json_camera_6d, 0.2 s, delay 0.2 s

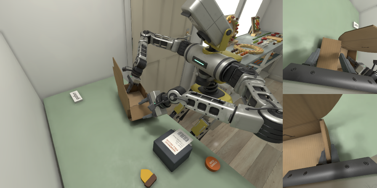R -96 -27 944, -45 80 40, -36 -57 74, 9. L 9 80 677, -63 37 68, -28 -93 24, 63. Base. Camera 580, 1 -79 -61
{"right": {"position": [-0.096, -0.027, 0.944], "rotation": [-0.813, -0.189, -0.550, -0.364, -0.571, 0.735], "gripper": 0.009}, "left": {"position": [0.009, 0.080, 0.677], "rotation": [-0.721, 0.040, -0.692, -0.283, -0.929, 0.241], "gripper": 0.063}, "base": [0.000, 0.000, 0.000]}

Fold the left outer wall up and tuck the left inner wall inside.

{"right": {"position": [-0.095, -0.018, 0.951], "rotation": [-0.818, -0.180, -0.547, -0.367, -0.569, 0.736], "gripper": 0.000}, "left": {"position": [0.013, 0.088, 0.681], "rotation": [-0.710, 0.068, -0.701, -0.277, -0.942, 0.189], "gripper": 0.070}, "base": [0.000, 0.000, 0.000]}
